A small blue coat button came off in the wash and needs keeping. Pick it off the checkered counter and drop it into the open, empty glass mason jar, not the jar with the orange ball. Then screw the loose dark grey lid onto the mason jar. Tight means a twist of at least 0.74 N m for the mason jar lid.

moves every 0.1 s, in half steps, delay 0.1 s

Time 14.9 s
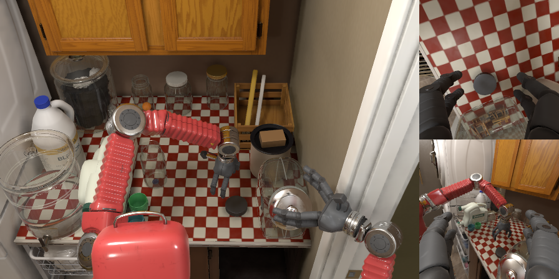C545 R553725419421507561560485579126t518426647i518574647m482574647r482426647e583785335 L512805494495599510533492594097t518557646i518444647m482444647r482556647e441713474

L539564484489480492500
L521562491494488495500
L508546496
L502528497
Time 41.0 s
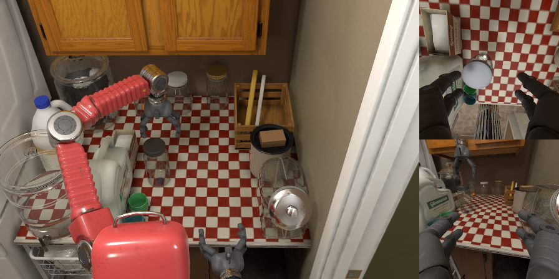C545 R507790432485514598599500516104t519440646i518560646m482560646r482440647e526838315 L454772527499600500600501502100t519558646i518442646m482442646r482558646e396716470

hold
hold
hold
hold
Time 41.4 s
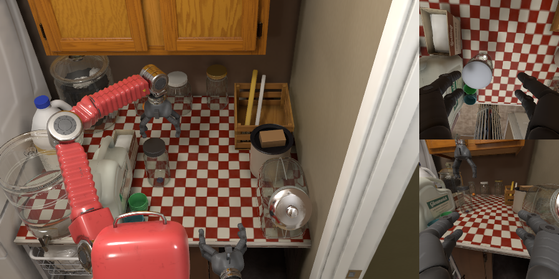C545 R507790432485514598599500516104t519440646i518560646m482560646r482440647e526838315 L454772527499600500600501502100t519558646i518442646m482442646r482558646e396716470

done
